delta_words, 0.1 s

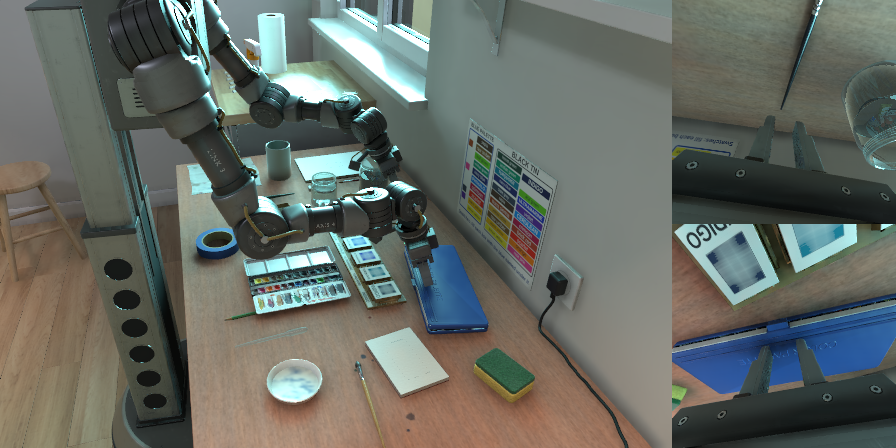R 205 743 964, 31 95 2, -7 0 100, 32. L 171 702 1322, 41 91 8, -18 0 98, 24. Base. Camera 786, 0 53 85, 100 0 0

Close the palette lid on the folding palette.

R down 14 near 1 tipaway 0 L right 0 B500500500
